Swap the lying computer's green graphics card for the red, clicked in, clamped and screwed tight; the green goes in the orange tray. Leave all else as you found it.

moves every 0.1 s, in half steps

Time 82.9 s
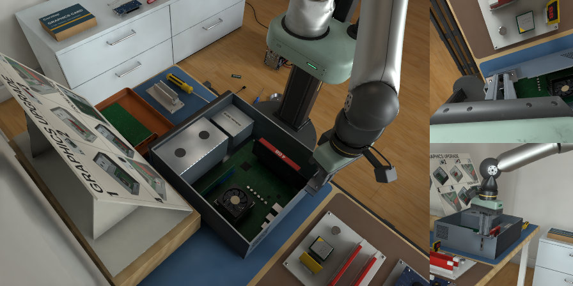C554 R566650337500600500414500449013e581558420

R500500500500504500500
hold
R501492498500474500500
R500476500500430500500
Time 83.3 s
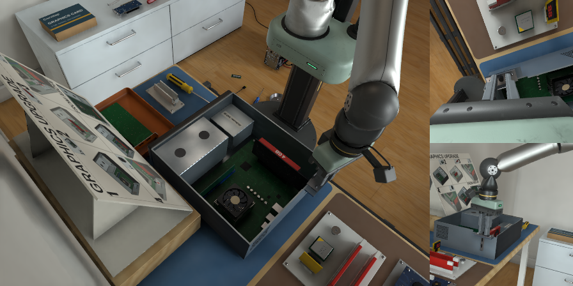C554 R567649337500600500417500444016e581557420

R499474502500400500500
R500486500500392500500
R500498500500392500500
R500500500500392500500
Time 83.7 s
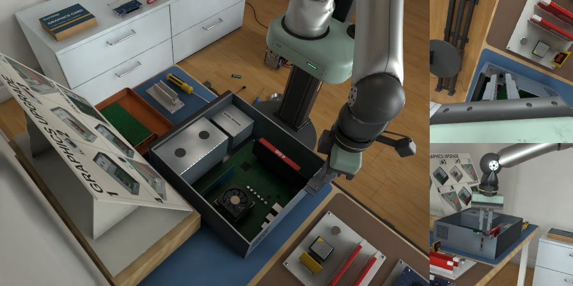C554 R567646337500600500481500402016e575556422

R500500500500392500500
R500500500500392500500
R500500500500392500500
R500500500500392500500
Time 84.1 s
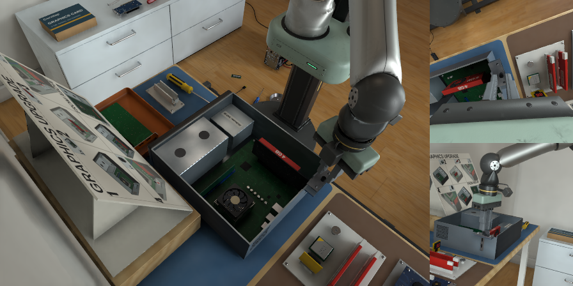C554 R567646337500600500551500414016e570557422

R500502500500392500500e466506503
R500502500500392500500
R500500500500392500500
R500498500500392500500
